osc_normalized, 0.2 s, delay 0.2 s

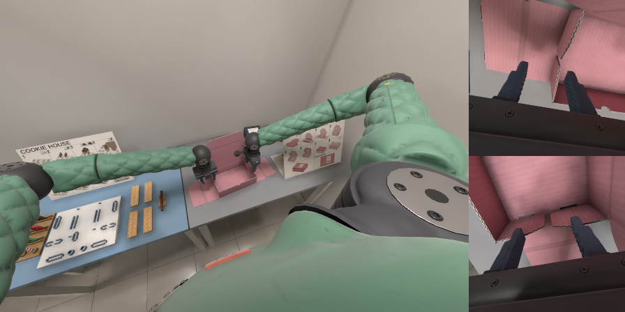R 555 -387 81, 1 0 -100, 100 -7 1, 66. L 572 -131 106, 0 -3 -100, -8 -100 3, 52. Base. Head -29 50. Camera 128 -41 828, 56 -31 -77, -49 -87 0

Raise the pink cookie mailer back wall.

[-0.001, -0.002, -0.001, 0.000, 0.000, 0.000, -0.24, 0.018, 0.245, -0.160, -0.027, 0.002, -0.005, 0.20, 0.000, 0.000, 0.000, 0.000, 0.000]
